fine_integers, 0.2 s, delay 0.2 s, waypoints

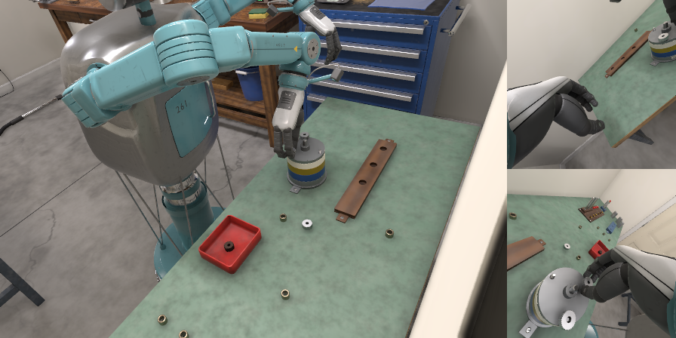R 488 -107 103, -1 0 -100, -13 -99 0, 15, tips 14 32 124, 24 61 125, 6 63 125. L 471 231 169, 0 0 -100, -97 25 0, 30, tips 15 -24 125, 23 -70 126, 6 -69 125. Base. Camera 722 -700 606, -38 66 -65, 91 39 -14
48837,-10695,10312,31328,-1997,-82,1493,1407,3208,12420,2393,6147,12528,647,6255,12477,47089,23062,16908,19268,-24785,-17,2991,1474,-2442,12465,2341,-6954,12550,617,-6912,12516,0,0,0

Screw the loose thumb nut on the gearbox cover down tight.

48704,-10744,10512,31004,5309,-33,2009,1347,2946,12459,2404,6394,12544,650,6593,12503,47065,22990,16968,19266,-24787,-5,3036,1492,-2450,12467,2338,-6960,12548,613,-6958,12516,-34,-44,0
